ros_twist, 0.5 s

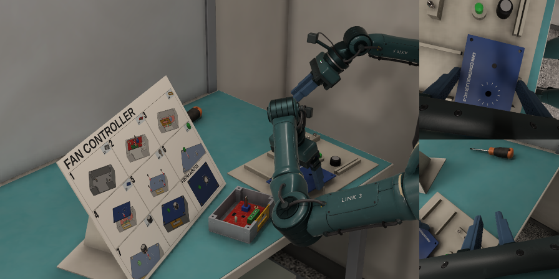R 523 -317 970, 63 31 -71, 44 -90 -1, 24. L 425 -86 878, -13 -32 -94, -93 37 0, 99. Base. Camera -11 1272 1783, 39 -78 -49, -90 -44 -2

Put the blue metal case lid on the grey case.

right_twist: {linear: {x: 0.000, y: 0.000, z: 0.000}, angular: {x: 0.00, y: 0.00, z: 0.00}}
right_gripper: {position: 0.024}
left_twist: {linear: {x: 0.002, y: 0.004, z: 0.087}, angular: {x: 0.00, y: 0.00, z: 0.07}}
left_gripper: {position: 0.094}
cmd_vel: {linear: {x: 0.000, y: 0.000}, angular: {z: 0.000}}
